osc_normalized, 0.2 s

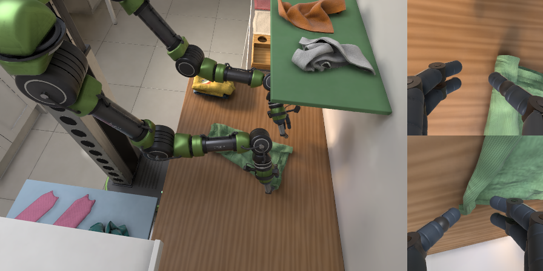R 703 -202 853, 45 8 -89, 9 99 13, 36, tips 0 -27 146, 12 26 147, -12 26 147. L 758 36 866, 50 -14 -85, -10 -99 10, 32, tips 0 25 146, 12 -24 147, -12 -24 147. Base. Camera 478 -573 1766, -7 51 -86, 99 14 0

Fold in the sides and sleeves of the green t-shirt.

[0.010, -0.003, -0.042, -0.029, 0.012, -0.038, 0.47, 0.000, 0.000, 0.000, 0.000, -0.009, 0.000, 0.000, 0.000, 0.000, 0.000, 0.000, 0.000, 0.000, 0.000, 0.000, 0.49, 0.000, 0.000, 0.000, 0.000, 0.000, 0.000, 0.000, 0.000, 0.000, 0.000, 0.000, 0.000]
